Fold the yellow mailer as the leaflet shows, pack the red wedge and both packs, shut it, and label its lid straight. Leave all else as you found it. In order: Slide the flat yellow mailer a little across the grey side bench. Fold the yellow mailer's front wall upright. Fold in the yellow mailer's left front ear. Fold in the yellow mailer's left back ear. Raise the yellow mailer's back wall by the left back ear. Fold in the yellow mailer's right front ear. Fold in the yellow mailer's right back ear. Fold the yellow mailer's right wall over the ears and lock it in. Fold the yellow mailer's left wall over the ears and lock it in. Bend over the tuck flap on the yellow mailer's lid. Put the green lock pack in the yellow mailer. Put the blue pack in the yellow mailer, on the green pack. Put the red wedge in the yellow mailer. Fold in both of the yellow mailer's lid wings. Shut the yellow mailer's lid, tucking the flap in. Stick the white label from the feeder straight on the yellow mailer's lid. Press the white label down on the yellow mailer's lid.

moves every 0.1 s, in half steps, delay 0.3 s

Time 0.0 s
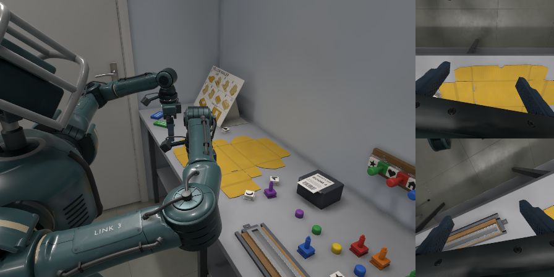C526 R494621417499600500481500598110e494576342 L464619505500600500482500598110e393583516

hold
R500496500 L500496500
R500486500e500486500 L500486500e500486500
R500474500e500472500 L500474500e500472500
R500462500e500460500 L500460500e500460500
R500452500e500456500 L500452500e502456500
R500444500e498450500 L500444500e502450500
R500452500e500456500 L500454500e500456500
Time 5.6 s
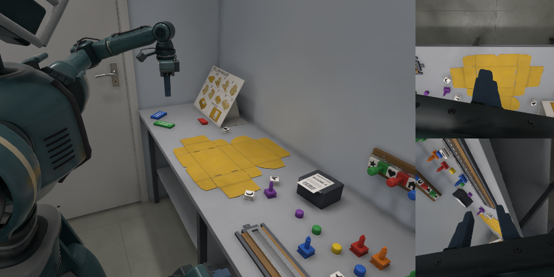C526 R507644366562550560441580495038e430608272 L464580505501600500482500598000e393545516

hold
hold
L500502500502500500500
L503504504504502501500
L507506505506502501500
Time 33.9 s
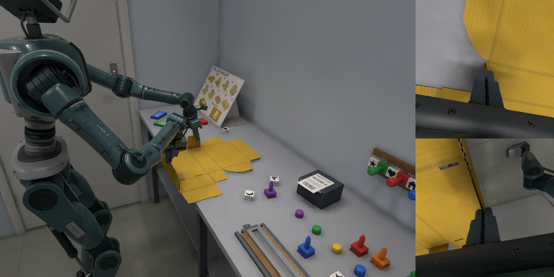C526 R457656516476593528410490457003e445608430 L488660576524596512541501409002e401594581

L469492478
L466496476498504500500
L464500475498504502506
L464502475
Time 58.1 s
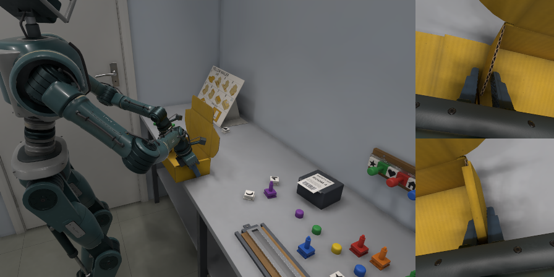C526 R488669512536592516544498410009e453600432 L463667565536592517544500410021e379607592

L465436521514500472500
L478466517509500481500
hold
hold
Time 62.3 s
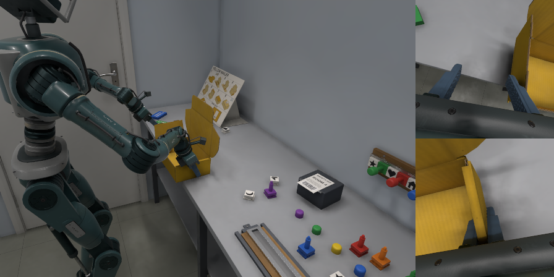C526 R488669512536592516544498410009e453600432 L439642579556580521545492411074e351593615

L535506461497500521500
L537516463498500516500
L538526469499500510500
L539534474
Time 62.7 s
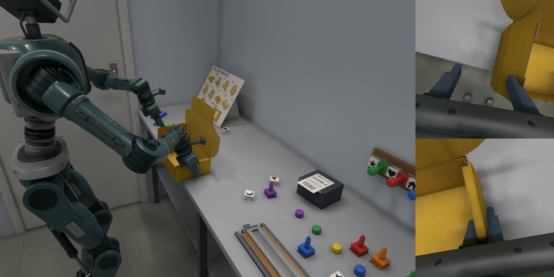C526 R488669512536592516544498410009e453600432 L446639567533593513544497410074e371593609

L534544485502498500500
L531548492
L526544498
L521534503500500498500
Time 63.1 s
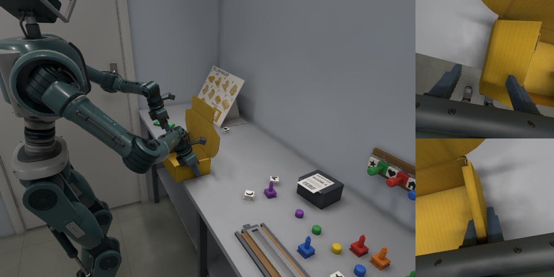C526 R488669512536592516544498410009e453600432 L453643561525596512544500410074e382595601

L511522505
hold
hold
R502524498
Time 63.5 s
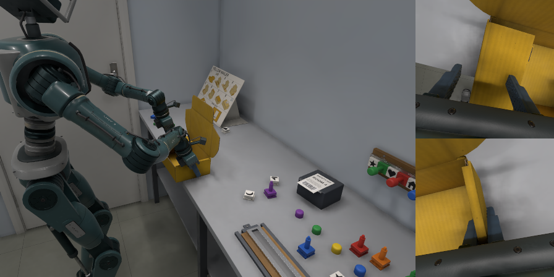C526 R488669512536592516544498410009e453600432 L458651559526596513544500410074e385598597

L504506499502500500497
L510514499
L516524496502500500494
L516528500502498498500
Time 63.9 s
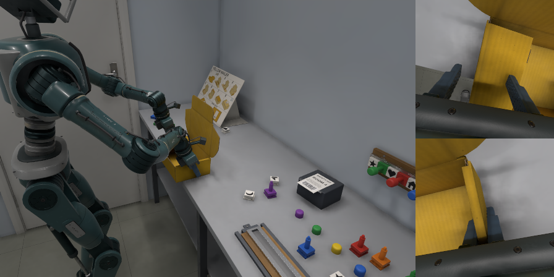C526 R488669512536592516544498410009e453600432 L459652560526596513544500410075e384598597

L513528504502498498492
L513526506501500496500
L512524511503500495492
L511524509503500494500
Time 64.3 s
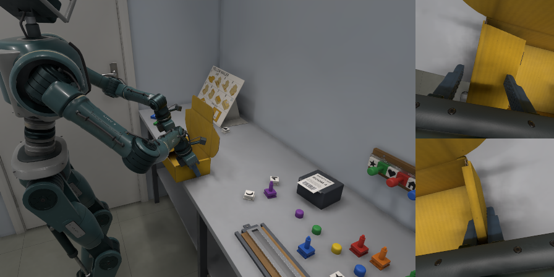C526 R488669512536592516544498410009e453600432 L461655559527595514545500410067e386599595

L510524511505500493492
L508524513505500493500
L508520513503498494492
L506518513503498494500
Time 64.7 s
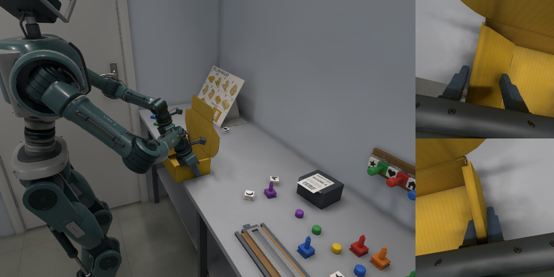C526 R488669512536592516544498410009e453600432 L463660560531594515544500410052e385600594

L506516513505500495492
L502518514510500499500
L502514514512500500492
L500508512
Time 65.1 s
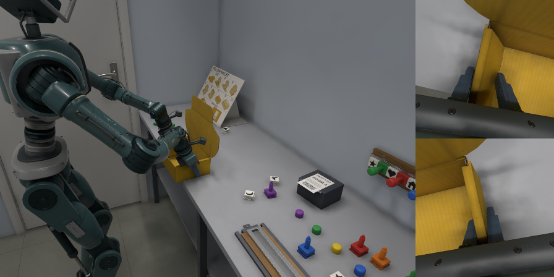C526 R488669512536592516544498410009e453600432 L464663562535592517545499411036e384602594

L496506515
L496502517504498501492
L496500517
L496498515506498503492
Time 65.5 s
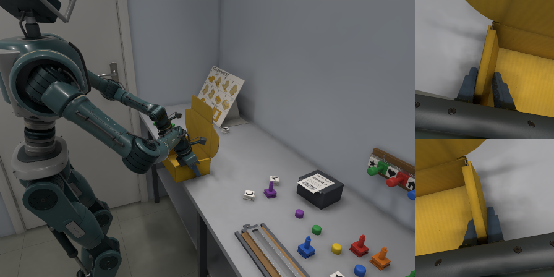C526 R488669512536592516544498410009e453600432 L464665563537591521544503410025e384602594

L498496512
L499494508505498503494
hold
L503494506502500502496
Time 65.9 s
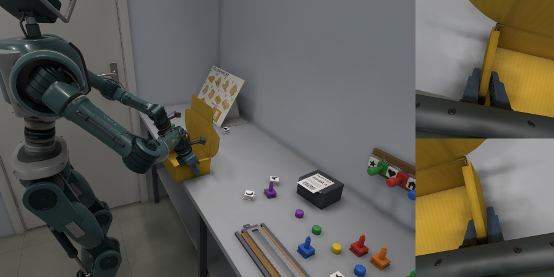C526 R488669512536592516544498410009e453600432 L463664565537591521544503410014e383602595

hold
L503496506504498501496
L501498506
hold
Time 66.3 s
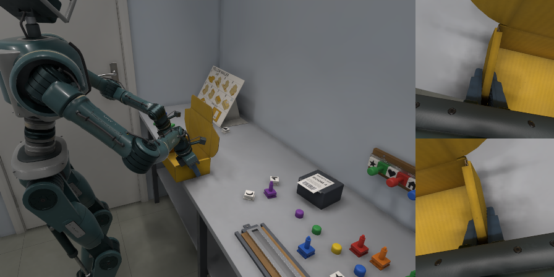C526 R488669512536592517544499410009e453600432 L463664565536591521544503410010e383601595

R501524496492502489508 L501500508505498503508
L503506508
R501524496495502491500 L503514506
R501524496497502492508 L501520504504498501508
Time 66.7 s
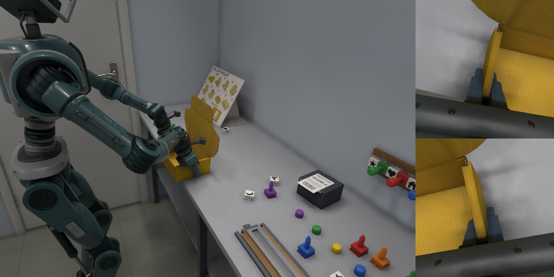C526 R488669512536592517544499410009e453600432 L463664565537591521544502410009e382601596

L501530504
R501524496499502490500 L501536504504498501508
L498536502
L498534502503498504508
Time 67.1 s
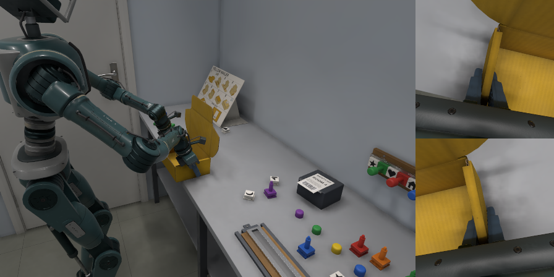C526 R488669512536592515544497410010e453600433 L463665565537590522544503410011e383602595

L498538502
L500538502
L501540504
hold
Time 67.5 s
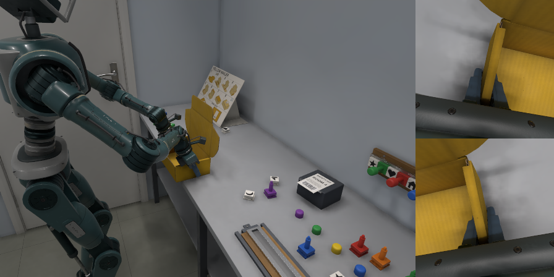C526 R488669512536592515544497410011e453600433 L463668565536591522544504410012e383603594

hold
hold
R501524496499502492492 L503528504507500495514
L503518504
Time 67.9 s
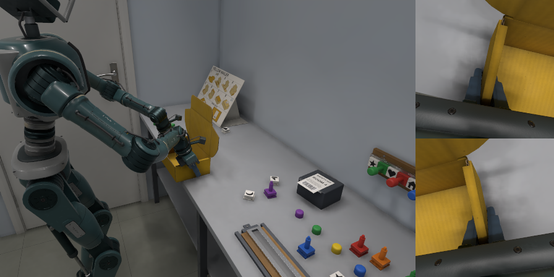C526 R488669512537592515544497410011e453600433 L463669565534592520544503410012e383603593

L505506503
L503488504
L493460495
L482430484501498494520
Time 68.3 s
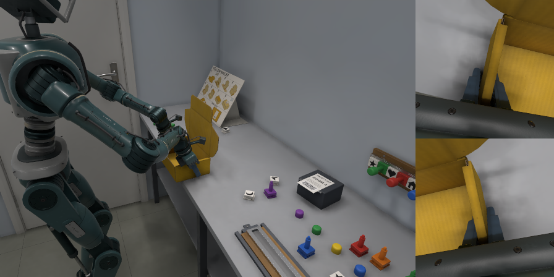C526 R488669512537592516544498410010e453600432 L463669565533592520544504410020e383603593

L474406483493492495500
L470400490485484494500
L476402499471472492500
L485410510458460490500
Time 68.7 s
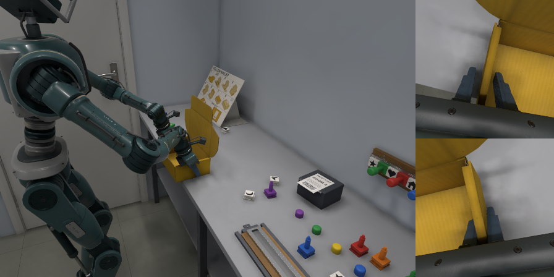C526 R488669512536592516544498410009e453600432 L460661564535591522545505411034e382601596

L490412517452454486500
L492414517452454486500
L494416517452456488500
L498418516452456490500
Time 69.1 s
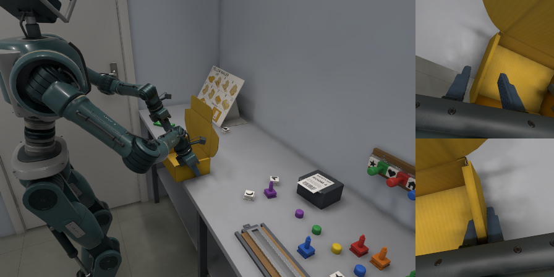C526 R488669512536592516544498410009e453600432 L455640564538592512560485422045e376597603

L506424515451456497500
L516432514448458505500
L528444510448462515500
L539452505446464521500
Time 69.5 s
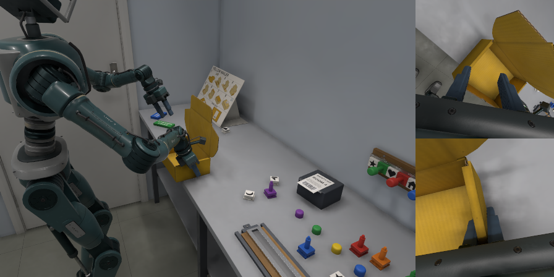C526 R488669512536592516544498410009e453600432 L453622567546589494578456456045e368595609

L544458500447468527500
L546464500449470529500
L549464501449472529500
L550464499449472529500
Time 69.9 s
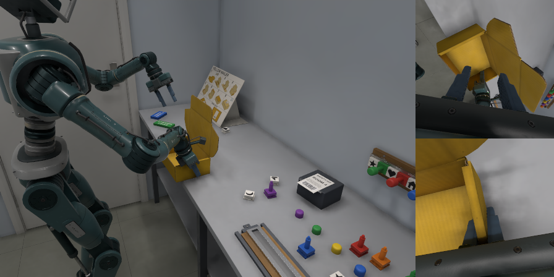C526 R488669512536592516544498410009e453600432 L458609570543586473589455498045e372594608

L554472495449472527500
L555486486455474524500
L549512475470482516500
L540532466489492508500
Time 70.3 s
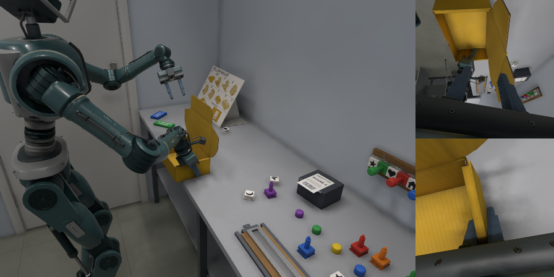C526 R488669512536592516544498410009e453600432 L468601570534580450593480530045e384591603

L530542468498498502500
L522546467500502502492
L514548470
L506548471501506508492
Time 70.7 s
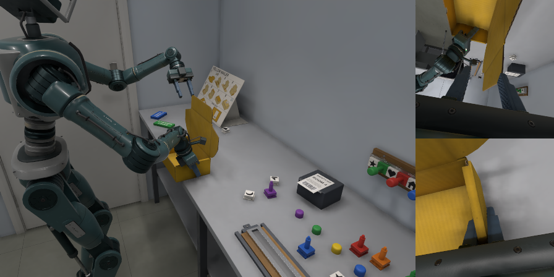C526 R488669512536592515543498410009e453600432 L478600566533570437589499545046e391590597

hold
L502548471500506512492
hold
L504548471500506512492
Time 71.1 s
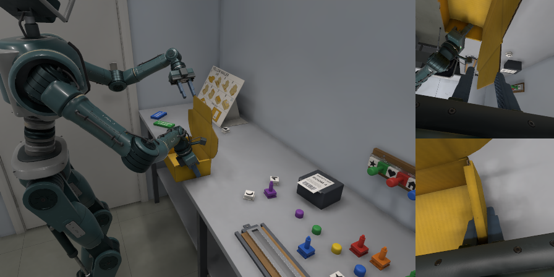C526 R489669511536592514540498408009e453600433 L480600566537569438588495547034e392591596

hold
L504548469500508512492
hold
L506548469501506510495
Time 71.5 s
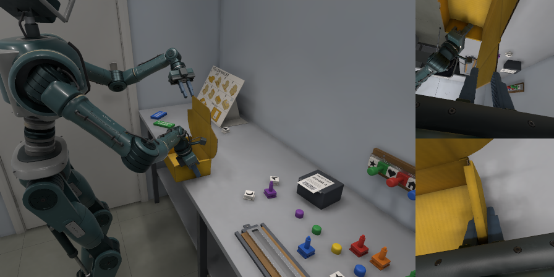C526 R489669511536592514540498409009e453600433 L480600566537569438588496548019e392591597

hold
L506548471501506510497
hold
hold
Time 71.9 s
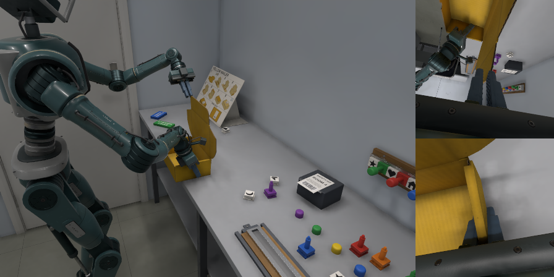C526 R489669511536592513540497408009e453600432 L480600566536569437588497547004e392591596

hold
L504538481
L499528490
L495512505
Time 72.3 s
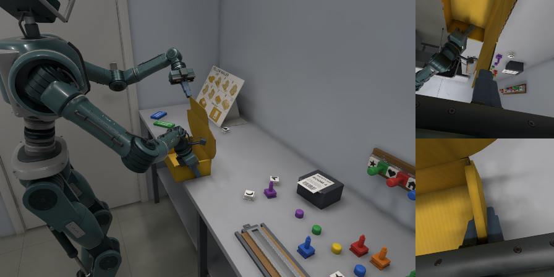C526 R489669511537592513540497408010e453600432 L480600565535569437589497546000e392590596

L490498517501502504540
L488486528502500502540
L488476530502500502540
L491476523502500502540
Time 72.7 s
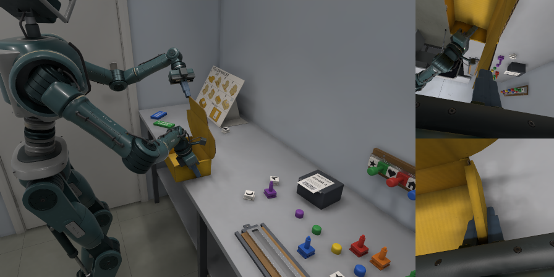C526 R489669511536592514541497409009e453600432 L479600565532570436590500545000e392590597

L494484517500500500539
L497494510
hold
hold
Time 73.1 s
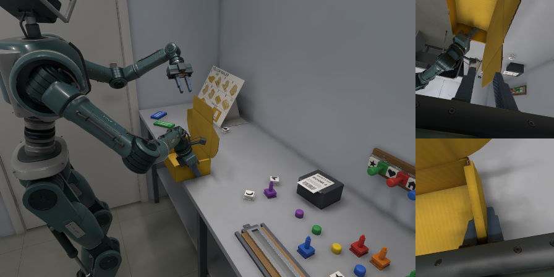C526 R489669511536592515543498410009e453600432 L476596571532571437589500545034e391588599

hold
L514506502499502504492
L527508504497504508500
L539510507495504511500
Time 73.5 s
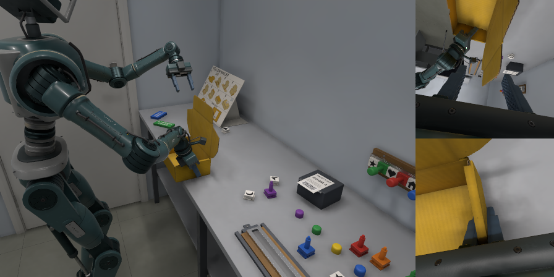C526 R489669511536592515543498410009e453600432 L475595572532571437589500545060e391588600

L543514506493504511500
L535522493495502509500
L525532478
L518538471500500502500
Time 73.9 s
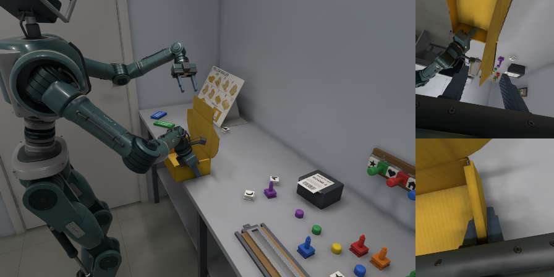C526 R489669511536592515543498410009e453600432 L481596573526570434590506543052e396583597

L516538470
L513532474
L509526479
L507514489
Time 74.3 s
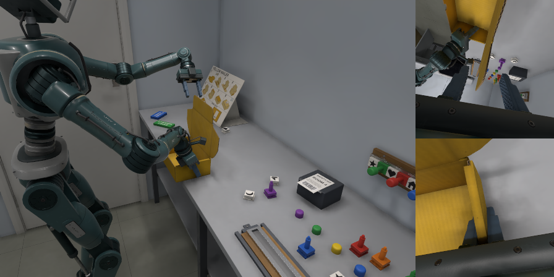C526 R489669511536592515543498410009e453600432 L486602568523570433590510541052e401581592

hold
hold
L502504502500500500492
hold
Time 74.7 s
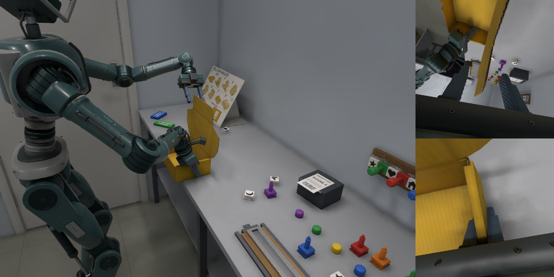C526 R489669511536592515543498410009e453600432 L487606564524570433590509542052e402583590

L502502502500500500492
L502502500500500500492
L502502500500500500492
L502504502500500502492
L502502502500500502492
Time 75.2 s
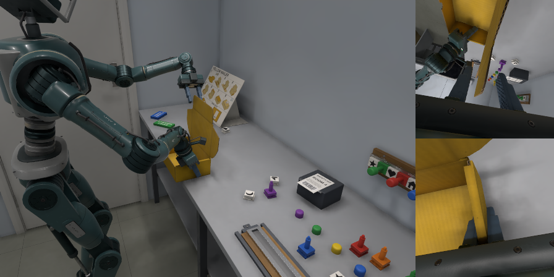C526 R489669511536592515543498410009e453600432 L487606564524570433591509542040e402583590

L504502501500500500492
L504502499500500500492
L502502502500500500492
L502502502500500500493
